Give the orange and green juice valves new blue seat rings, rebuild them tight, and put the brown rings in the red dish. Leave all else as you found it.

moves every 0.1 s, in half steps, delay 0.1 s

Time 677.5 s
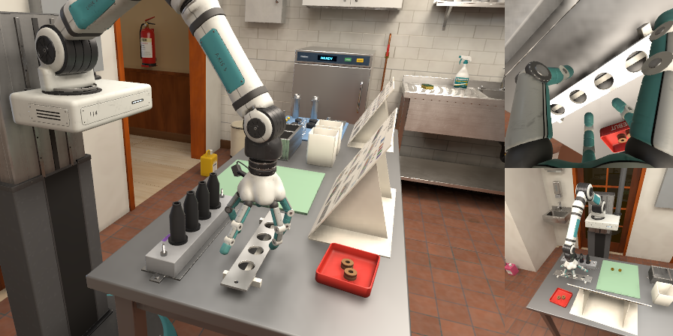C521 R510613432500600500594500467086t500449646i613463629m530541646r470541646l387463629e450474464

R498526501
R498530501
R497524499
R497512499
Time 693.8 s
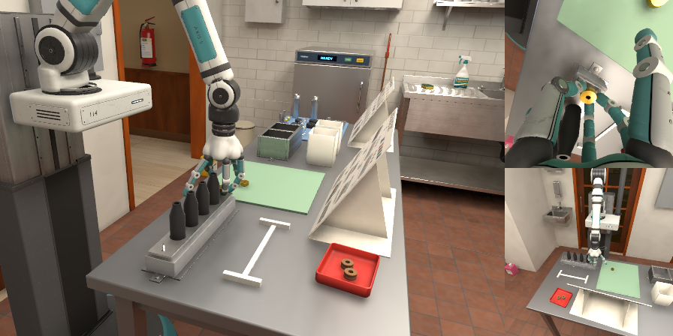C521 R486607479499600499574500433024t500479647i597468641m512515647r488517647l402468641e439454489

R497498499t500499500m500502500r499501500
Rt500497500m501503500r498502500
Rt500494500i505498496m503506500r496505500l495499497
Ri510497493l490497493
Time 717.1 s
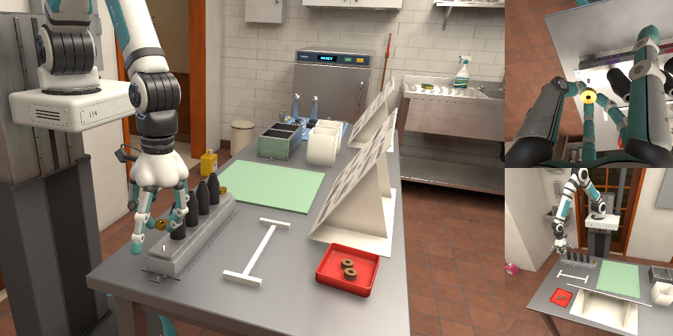C521 R461595410500600500600500510023t500480647i601467639m511515647r488516647l402468641e420453458

R498522501
R498532501
R498534501
R499530503497500499500
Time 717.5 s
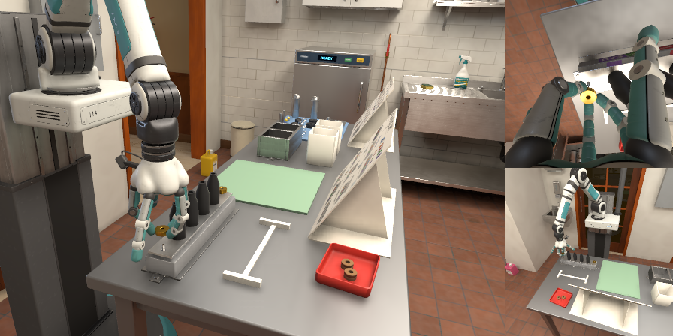C521 R461601410500600500600500510023t500480647i601467639m511515647r488516647l402468641e422456455

R498522501
R498516501
R498512501500502500500
R498508501500516500500
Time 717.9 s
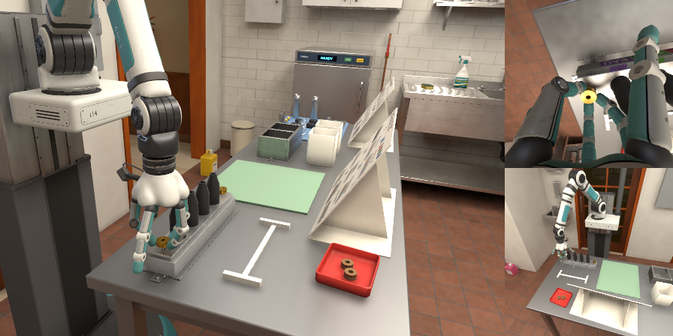C521 R461606410500600499600500510023t500480647i601467639m511515647r488516647l402468641e424458453

R498502501500530500500
R498500501500538500500
R498500501500538500500t500503499i503499498m498497498r502497499
R498500501500538500500t500501500i501500499m499499500r501499500
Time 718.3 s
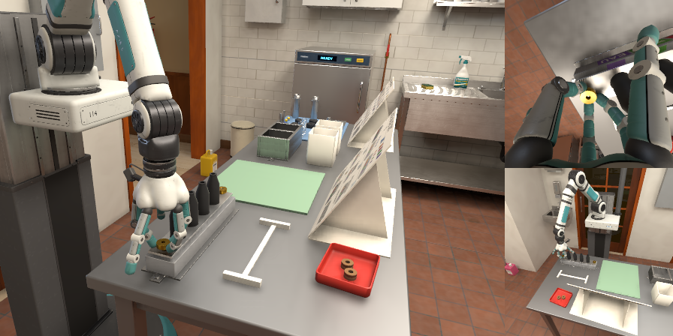C521 R461607410500600499600500491023t500481646i601467639m511515647r488516647l402468641e425459453

R498500501500536500500t500499500i500500501m500501500r499500500
R498500501500522500500m500501500r499500500
Rt500499500m500501500r499501500
Rt500499500m500501500
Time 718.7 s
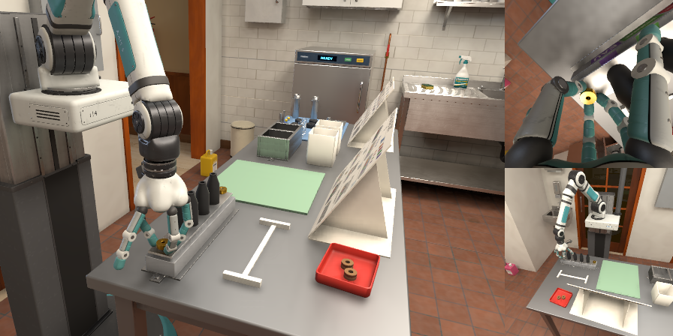C521 R461607410499600499594500467025t500479647i601467639m512515647r487517647l402468641e425459453

Rt500497500m502503500r498503500
Rt500494500i504499497m504507500r497505500l495498497
Ri506498495m504506500r497504500l490497493
Ri505498496m502504500l489496492
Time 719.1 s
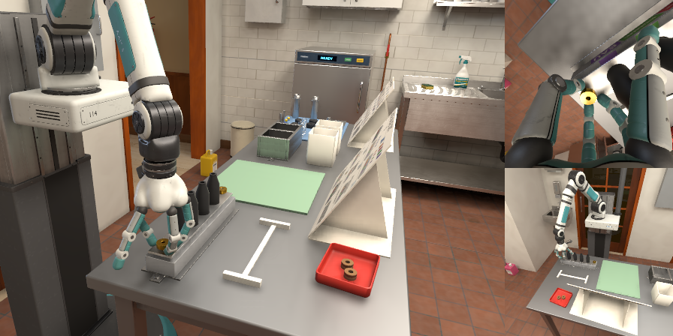C521 R461607410500600499595500467034t500475647i601467639m514519647r485520647l399467639e425459453

Ri509497492l491497493
Ri509497492l494498495
R498496501l497499497
R498484501
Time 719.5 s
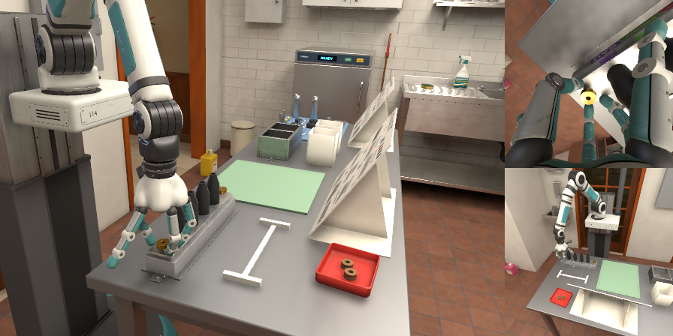C521 R461607410500600499595500467038t500473647i607465634m516522647r484522647l389464631e425459453

R497466499i506498495l498500498
R494442490l497499497
R488426475i503499497
R485438471490502499500i504499497
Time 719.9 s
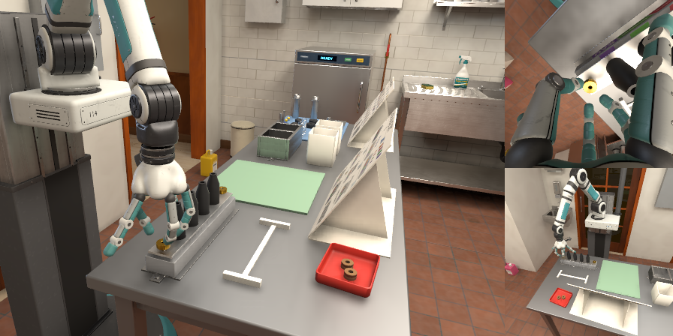C521 R460596407500600499595500467038t500473647i610464632m516522647r484522647l389464631e419454457

R486462476478502502500i503499497l497499497
R488478479469500502500
R491484480466500501500
R489486481466500501500
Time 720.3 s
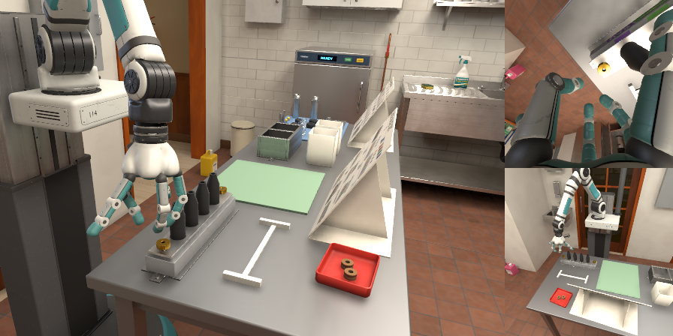C521 R458590401499598479594494467038t500473647i613463629m516522647r484522647l389464631e416449462

R489486481468500500500
R489488481472500500500
R488490479472500500500
R489490477472500500500
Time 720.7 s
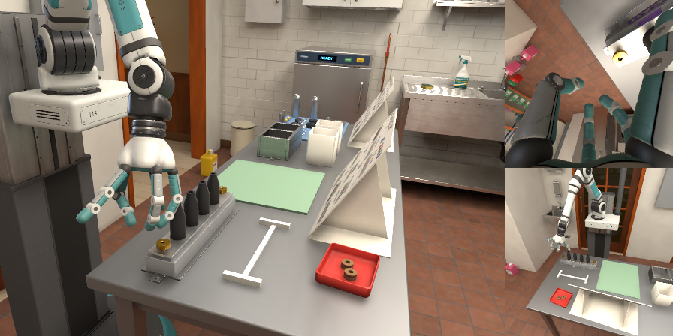C521 R456587396499591458594487470038t500473647i613463629m516522647r484522647l389464630e416447465

R488490479472500500500
R489492481470500501500
R490496483470500501500
R492506479477500500500
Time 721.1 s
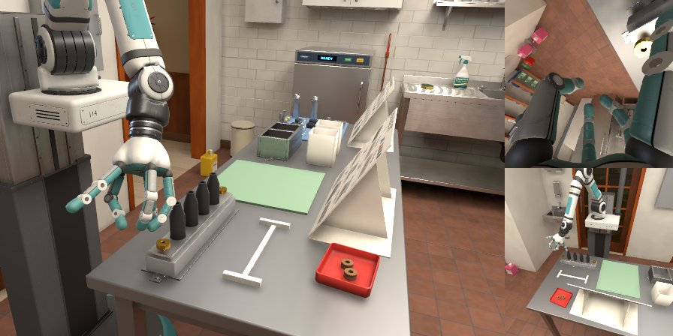C521 R454586392499582442595482473038t500473647i613463629m516522647r484522647l389464630e417448466

R491518477484500500500
R493524483
R494526494497500499500
R497518499
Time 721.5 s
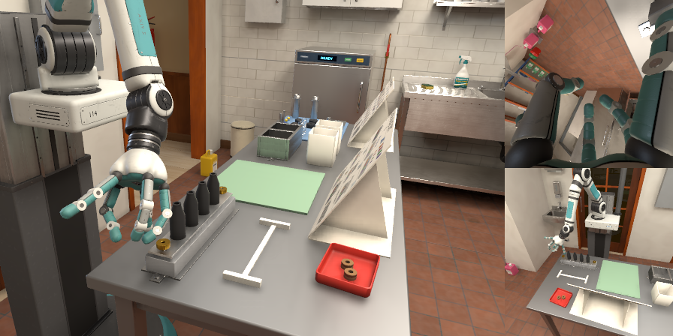C521 R453591388499576435595480475038t500473647i613463629m516522647r484522647l389464630e422452461

hold
hold
R503498510
R514498512
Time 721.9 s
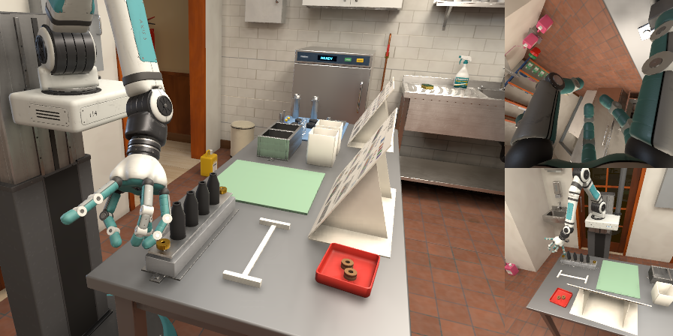C521 R453592388499576435595480475038t500473647i613463629m516522647r484522647l389464630e422453461

R539498500
R561498485
R564498474
R556496465
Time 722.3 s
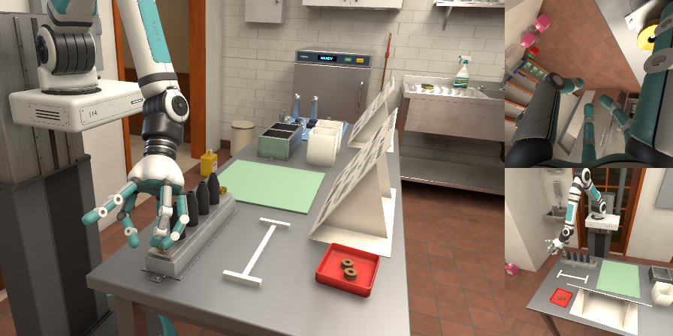C521 R462592387499576435595481475038t500473647i618459622m516522647r484522647l389464630e426455461

R526498469i496504505
R492500482i496502504
R458496499i498501502
R435496515i499500501
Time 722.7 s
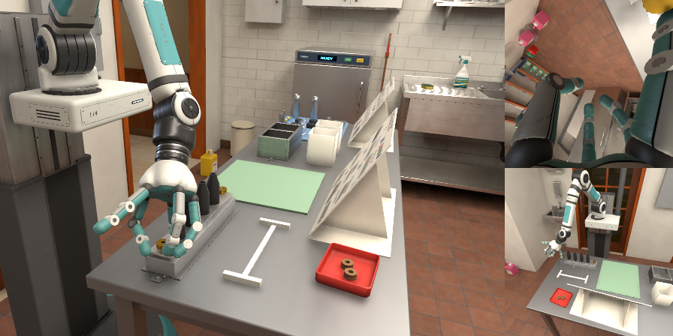C521 R466592382498576435595480474038t500473647i613463628m516522647r484522647l389464630e428457459

R431498529i499498500
R436502538i502491496
R466502536i508491492
R503498521i507496494
